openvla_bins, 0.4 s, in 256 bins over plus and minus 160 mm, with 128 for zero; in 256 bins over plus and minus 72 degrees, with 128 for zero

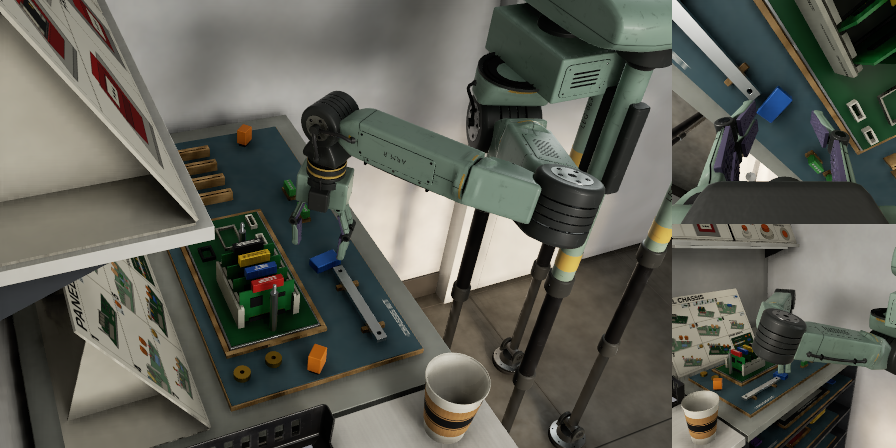R -28 28 1318, -8 76 64, -97 -22 14, 69. Base. Camera 932, 8 -76 -64

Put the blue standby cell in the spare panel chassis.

133 132 126 132 89 95 148 128 128 128
